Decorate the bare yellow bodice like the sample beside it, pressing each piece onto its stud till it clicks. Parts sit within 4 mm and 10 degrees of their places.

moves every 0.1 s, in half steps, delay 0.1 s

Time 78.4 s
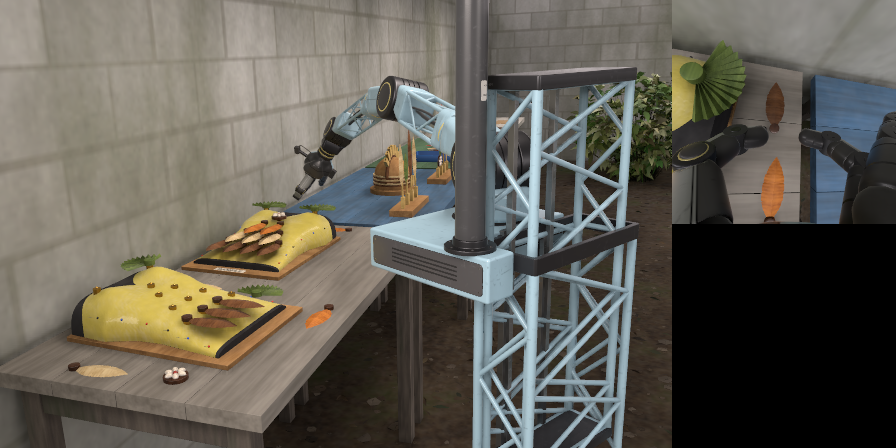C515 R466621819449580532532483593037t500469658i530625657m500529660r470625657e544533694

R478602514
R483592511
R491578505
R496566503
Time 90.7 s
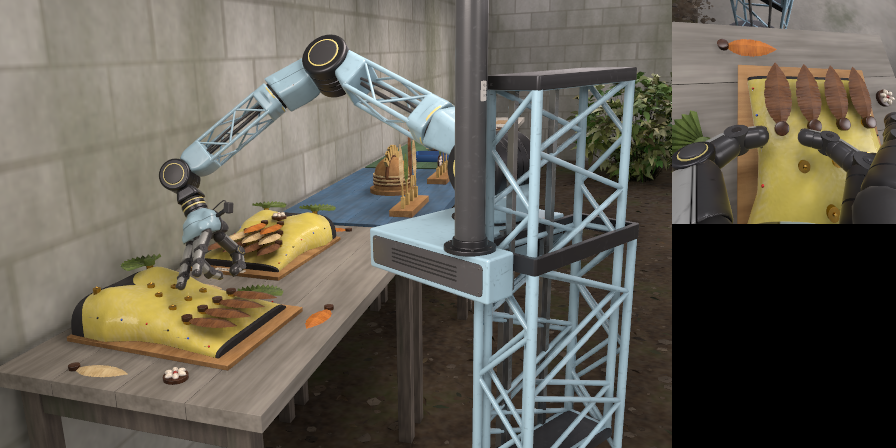C515 R431627622541580457446483417036t500469658i530625656m500528661r470624658e499508659

R478482528500538500500
R480482529500538500500
R481482531500538500500
R479482532500538502500
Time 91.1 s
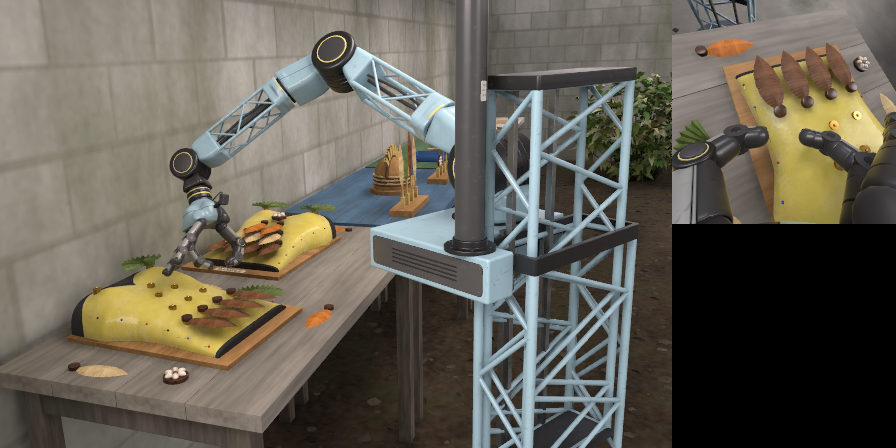C515 R426623628528580446425483436036t500469658i530625656m500529661r470624658e504506663

R478482530500538502500
R478484530500538500500
R479484532500538500500
R479486532500538502500
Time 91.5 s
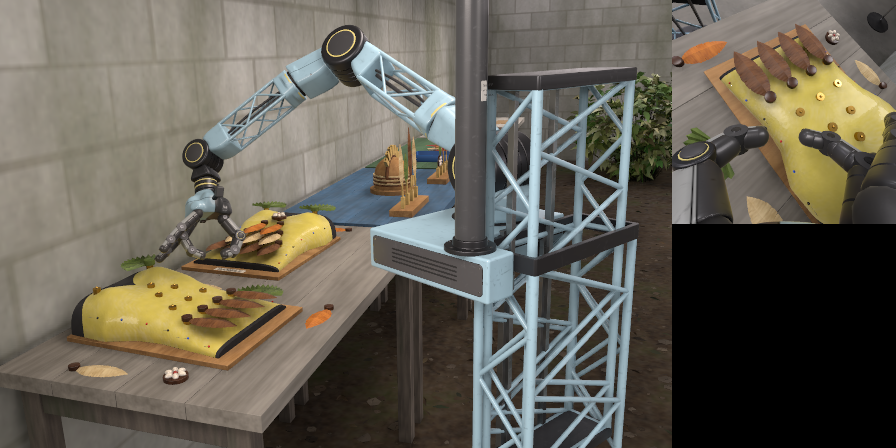C515 R421620635511580441410483460036t500469658i530625656m500529661r470624658e510503666

R480486529500538502500
R480490529500536502500
R478494530500536502500
R478496530500538502500
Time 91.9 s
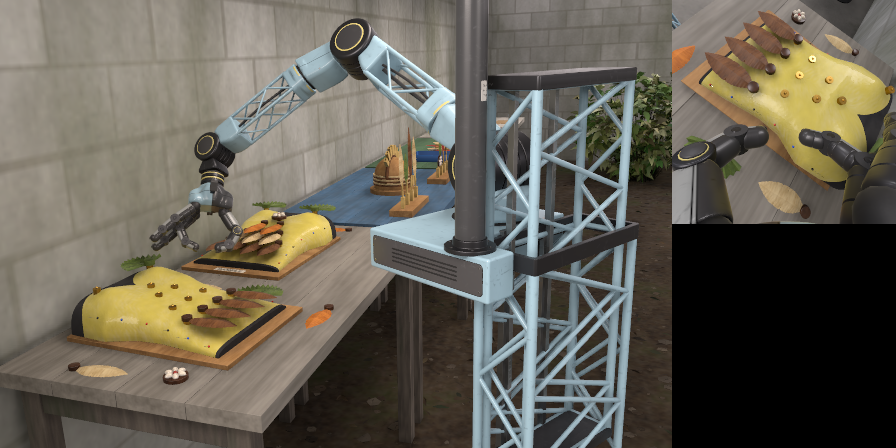C515 R416617642494580441402483487036t500469658i530625656m500529661r470624658e516499667

R478500530500538500500
R480504529500538500500
R478508530500538502500
R478508530500538502500
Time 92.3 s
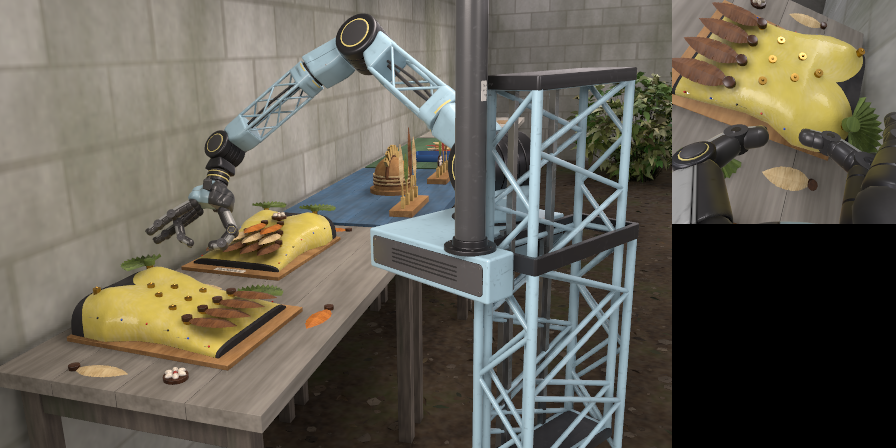C515 R411617648478580445402483515036t500469658i530625656m500529661r470624658e520496668

R480512529500538500500
R478516530502538500500
R478518530502538502500
R480520529500538502500
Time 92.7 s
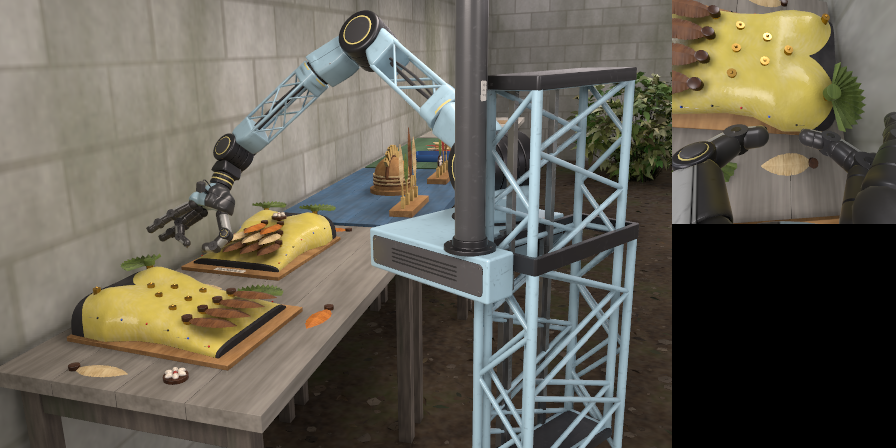C515 R405620655463581453411484542036t500469658i530625656m500529661r470624658e521494667

R481522531500538502500
R480522529500538500500
R478520528502538500500
R478520528502538500500
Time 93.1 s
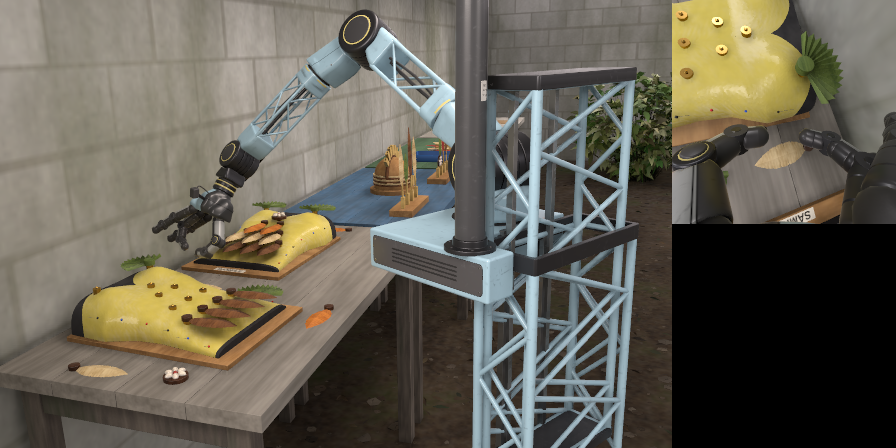C515 R401625662451580465426484565036t500469658i530625656m500529661r470624658e521494667

R478522528502538502500
R478522530502538502500
R480520527502538500500
R478520528500538500500
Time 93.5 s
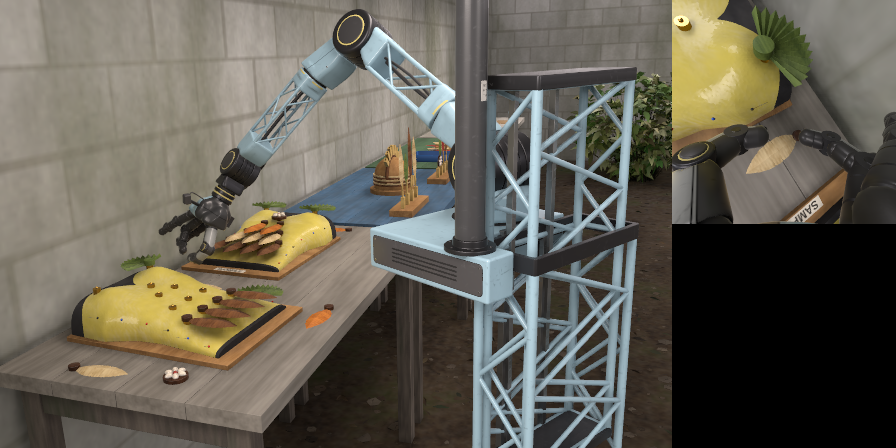C515 R396629669444580481448483584036t500469658i530625656m500529661r470624658e517494664

R478520528500538500500
R478522530502538500500
R478520526502534500500
R481520521502530500500
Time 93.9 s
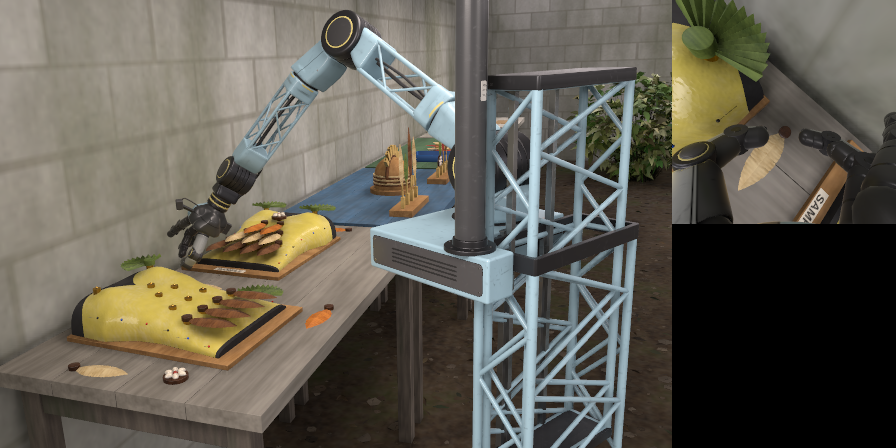C515 R391634675441581497473484595036t500469658i530625656m500529661r470624658e510494659

R490512514502520502500
R496504503
hold
hold
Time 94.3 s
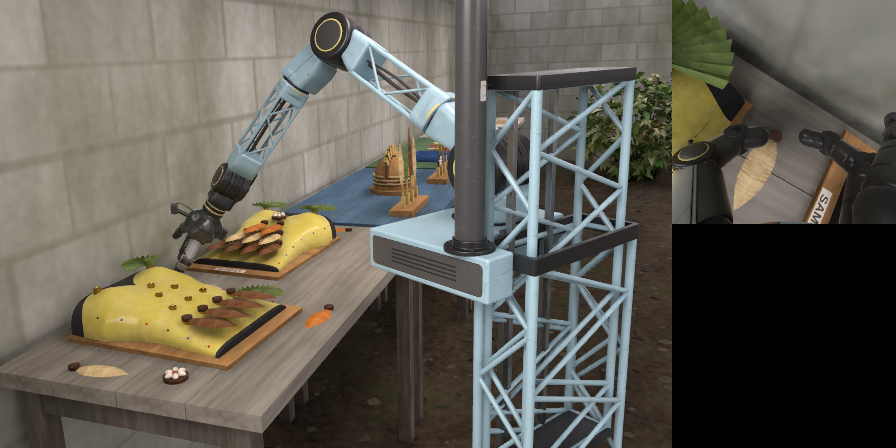C515 R389637679441580507488483598036t500469658i530625656m500529661r470624658e505495655

hold
hold
R502530500500498498500
R502558500
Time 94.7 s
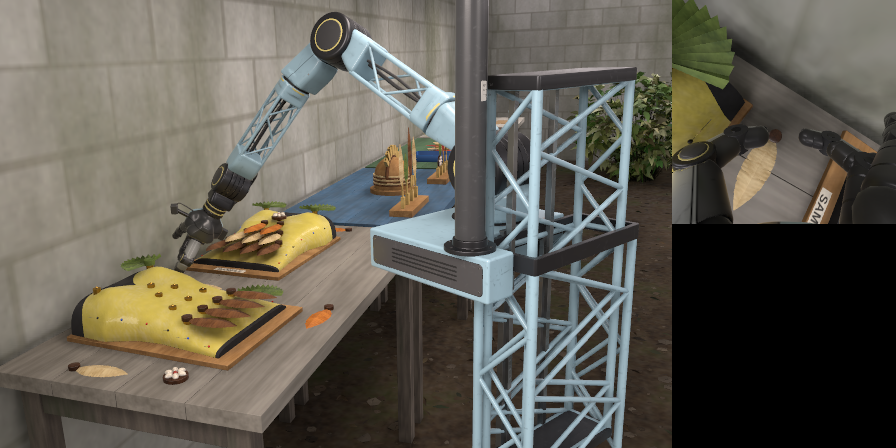C515 R389637679441580507488482598036t500469658i530625656m500529661r470624658e504495655

R502562500500498500500
R502544502
R502528502
R500520500
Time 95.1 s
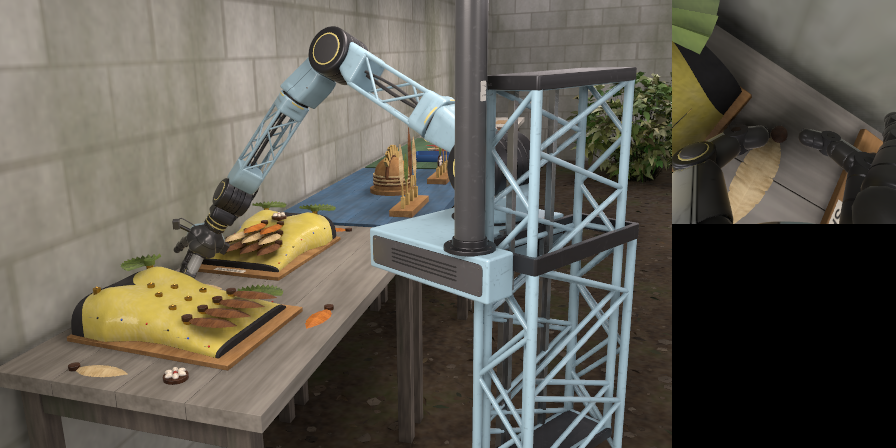C515 R389648679441581506486483598036t500469658i530625656m500529661r470624658e503503660

R500510500
hold
hold
R500502500t500504501m500496500
Rt500505501m500494500
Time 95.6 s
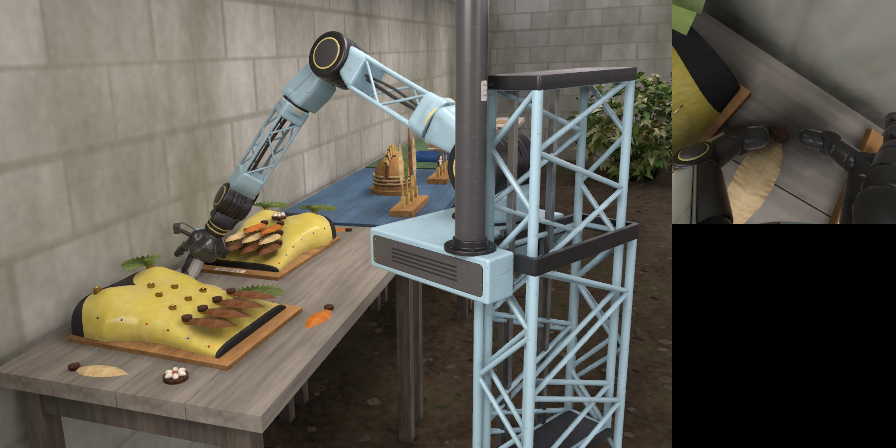C515 R389650679441581506486483598036t500470657i530625656m500529661r470624658e503505661

hold
Rt500503501m500494500
Rm500494500
Rt500502500m500494499
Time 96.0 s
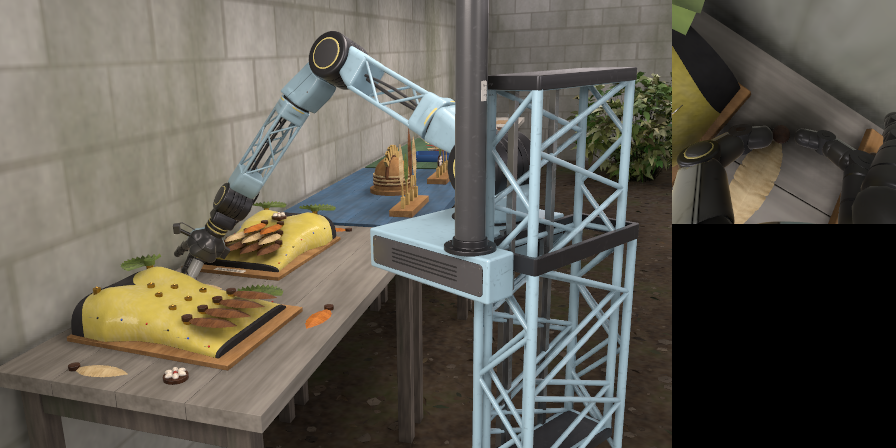C515 R389651679441581506486483598025t500474658i530625656m500522661r470624658e503505661

Rt500503500m500494500
Rt500504500m500495500
Rt500504500m500495500
R500500500t500502499i500499502m500495497
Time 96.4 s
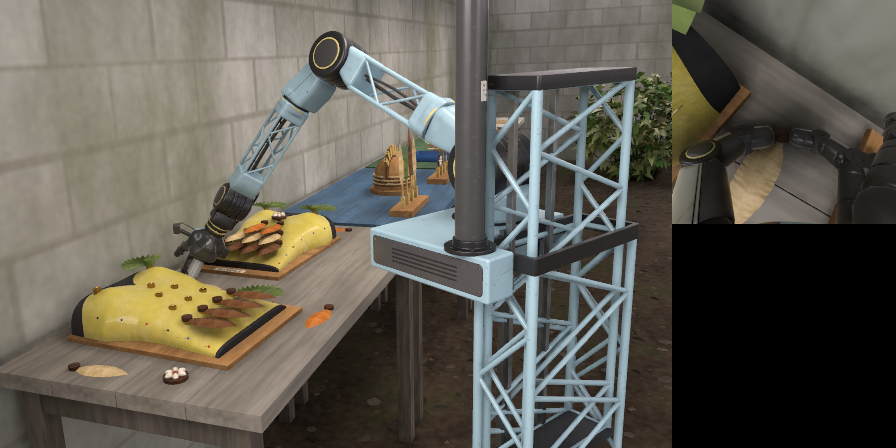C515 R389651679441581506486483598017t500477658i530625656m500516661r470624658e503505661

R500492500t500507495i500496504m500486491r500497502
R500478500t500512492i500493506m500478485r500493505
R502456498t500510494i500493506m500482489r500491507
R505438491t500507496i500492506m500488493r500492506
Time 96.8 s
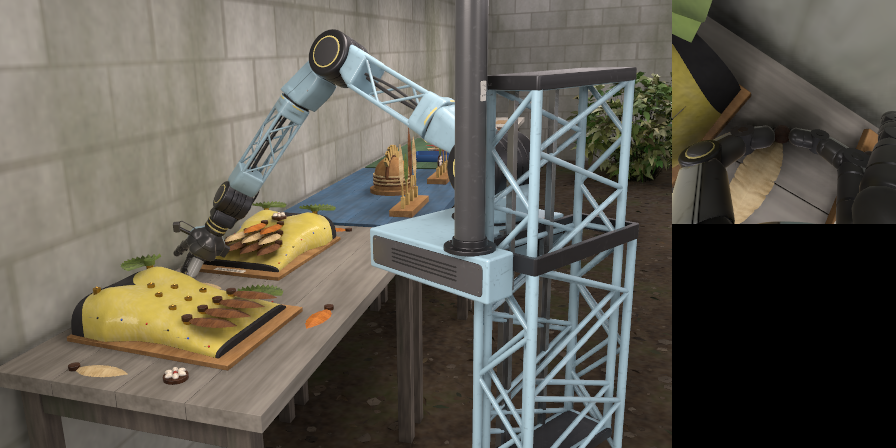C515 R389649679441581506486483598016t500477658i530621660m500516661r470618663e503504660

R517428469t500506497i500492506m500489494r500496503
R528424447500502500500i500492506r500499501
R538432429t500507496i500492505m500488493
R544448418500502498500t500508495i500492505m500486491
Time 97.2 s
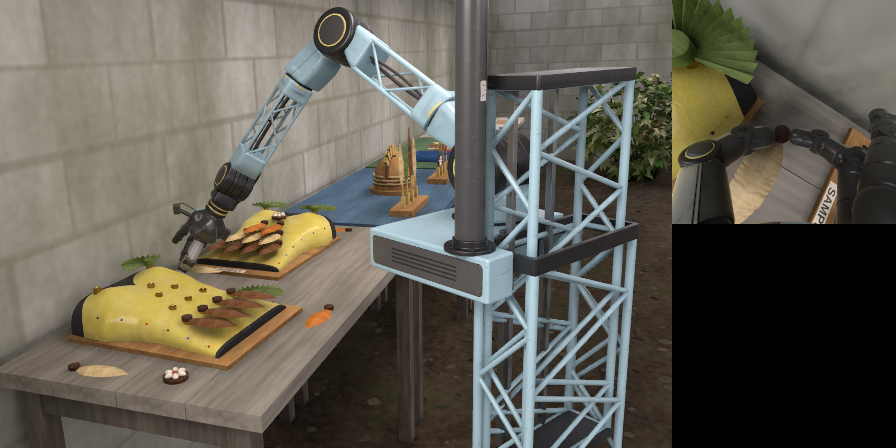C515 R392634673441580507487482598016t500477658i530612667m500516661r470608670e507490653

R549466411500502498500t500510495i500492505m500483490
R550478407500504500500t500511494i500492505m500481488
R552490407t500513493m500479487r500499500
R552496405498502498500t500514492m500477485
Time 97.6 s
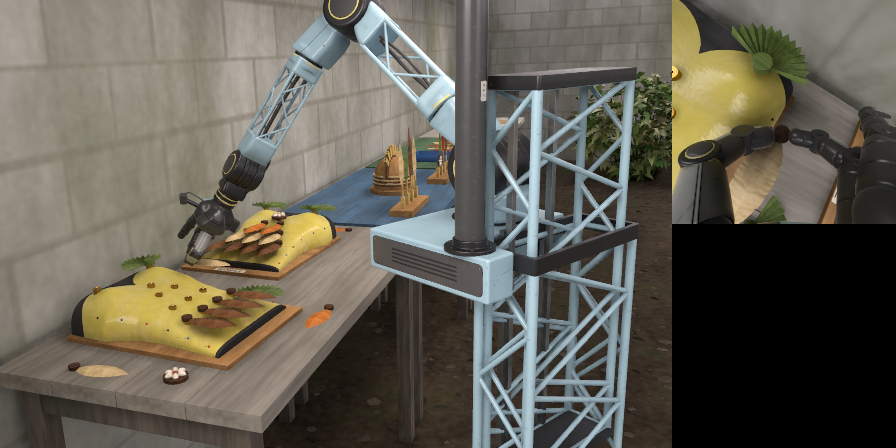C515 R402625654441580509489482598016t500477658i530602673m500516660r470609670e513477646

R552500403498502498500i500499500r500499501
R550500403500502498500r500495503
R550504405500502498500i500499500
R549508409500504500500i500497501r500498501
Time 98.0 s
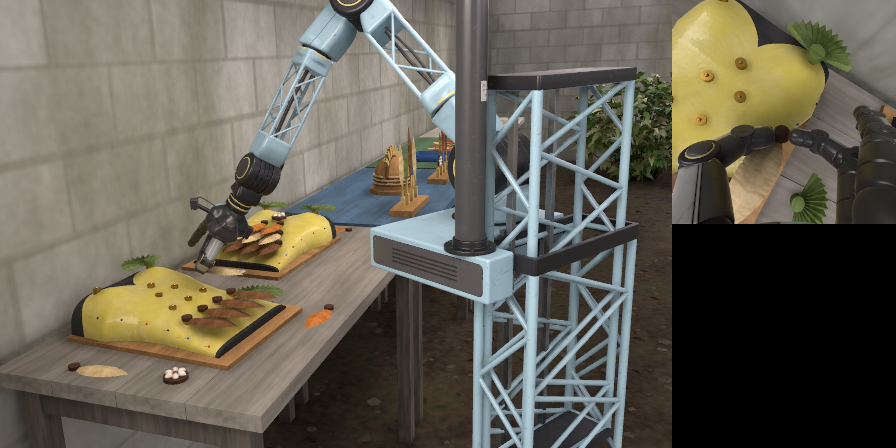C515 R414624633441581509491482598016t500477658i530599675m500516660r470606671e516471641

R541510427t500511494i500496502m500482489r500498501
R530510447t500507496i500495502m500487493r500496502
R514506472t500506497m500490494r500497502
R505502491r500498501
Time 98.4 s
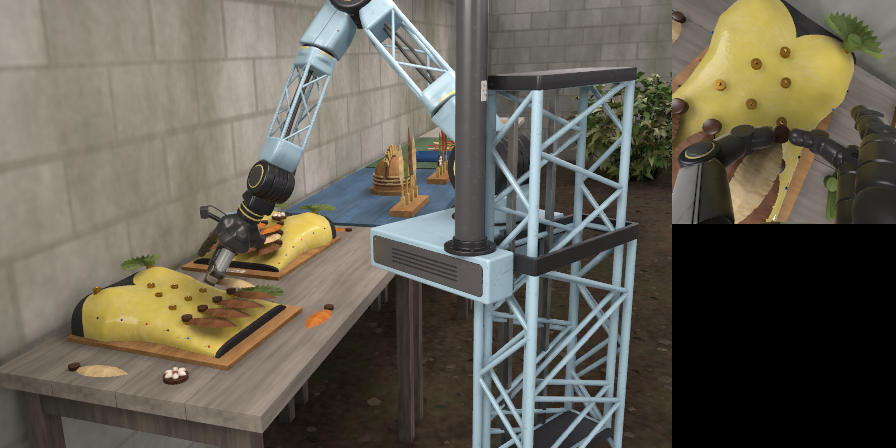C515 R422626617441580511493482598016t500476658i530595676m500516660r470602674e514470637

Ri500500499
Rr500501499
R496500503r500500499
R483504511
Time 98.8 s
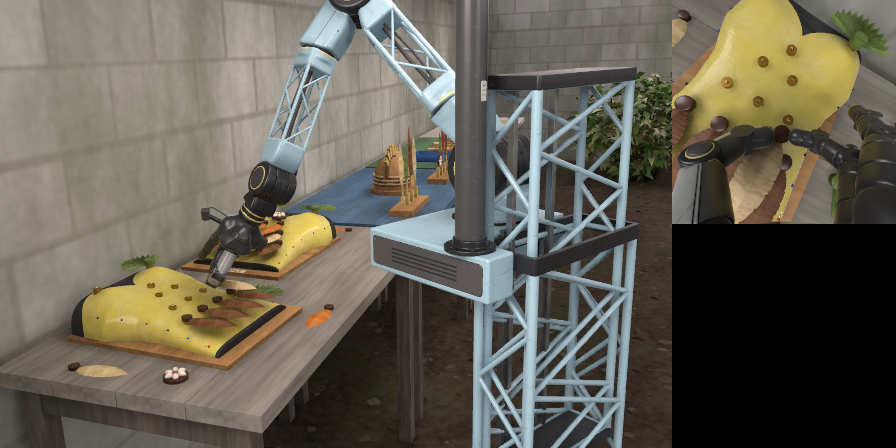C515 R423626616442580510493482598016t500476658i530593676m500516660r470600675e514470637

R470510517500498500500i500501500r500497501
R470512517r500495502
R479510511500498500500
R491510505500498500500
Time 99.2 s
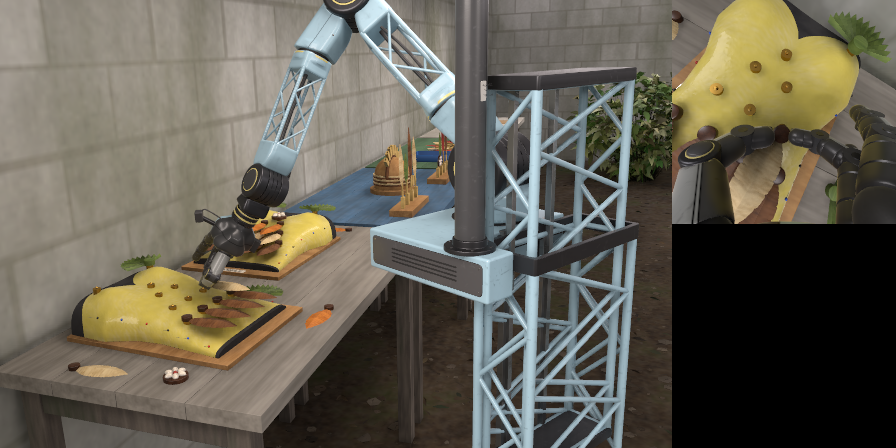C515 R418628619442581510492482598016t500476658i530594676m500516660r470597675e512472638

R496510503
R500510500
R500508500
R500508500
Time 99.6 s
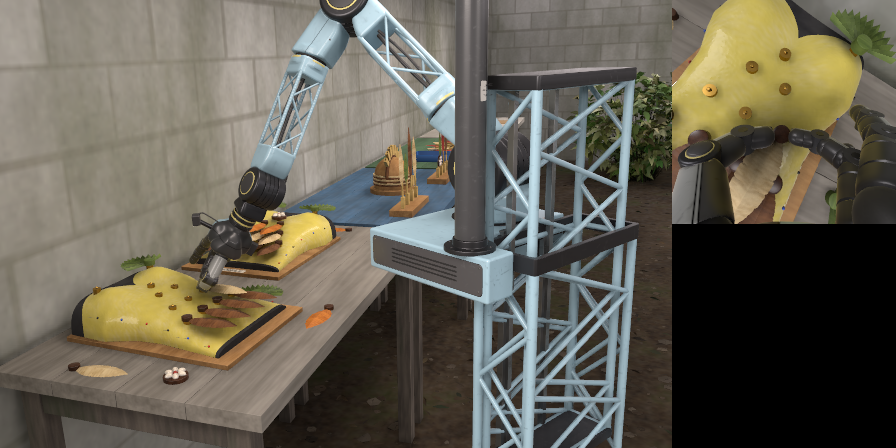C515 R417630619442581509491482598016t500476658i530594676m500516660r470595676e510475640

R500506500
hold
R502500500
hold
hold
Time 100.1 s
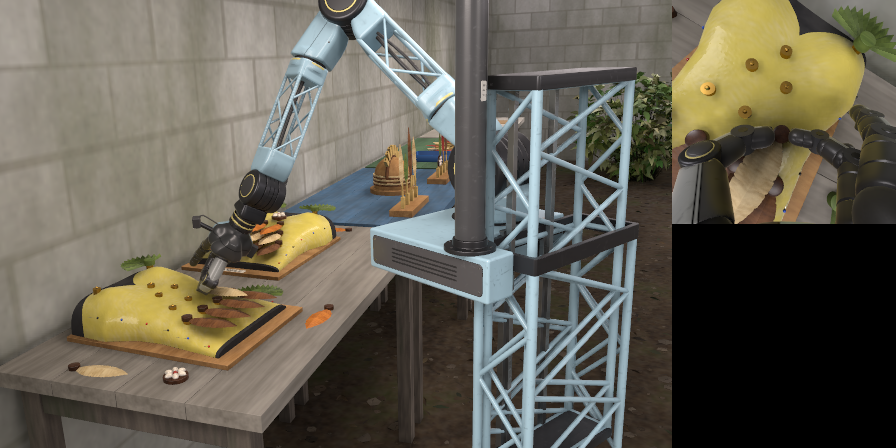C515 R417631619442581509491482598016t500476658i530594676m500516660r470595676e509476640

R500506500
R500510500
R500512500t500507496m500488493
R502516500t500508496m500485492
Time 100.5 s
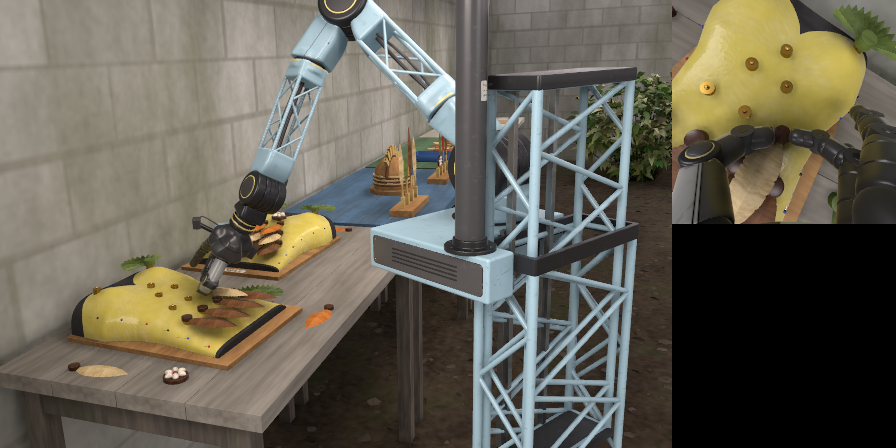C515 R417632619441581509491482598017t500477658i530594676m500516660r470595676e509477641

R502518502t500509496m500483491
R502520502t500510495m500480489
Rt500512495m500478488
Rt500513494m500476486
R502510502
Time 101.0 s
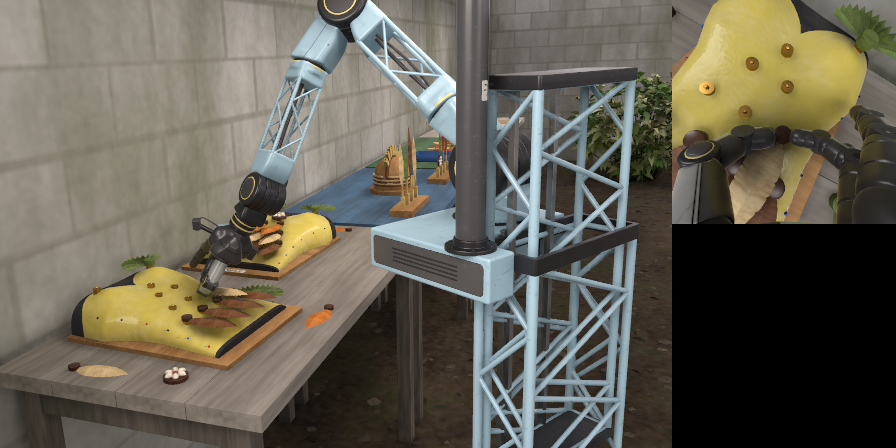C515 R416633619441580509491482598017t500477656i530594676m500517660r470595676e509477641

R502500502
R502494502
R502488500
R502488500
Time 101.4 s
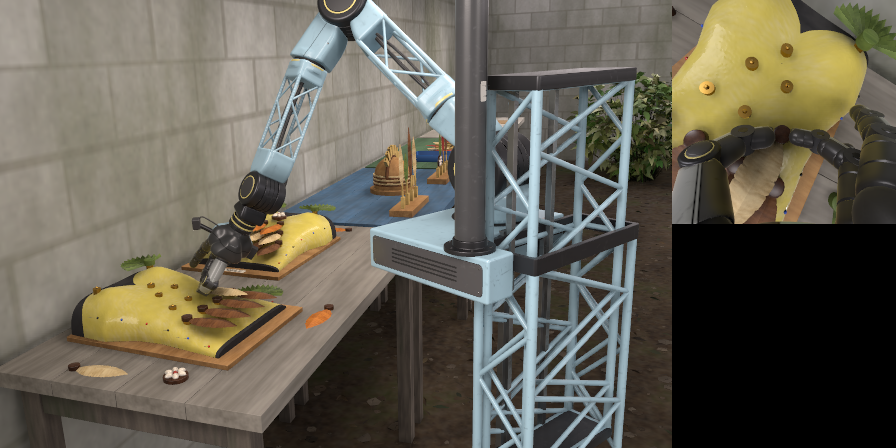C515 R417632619442581509491483598016t500477657i530594676m500516661r470595676e509476641

hold
Rt500517491m500475483
hold
Rt500514493m500480488
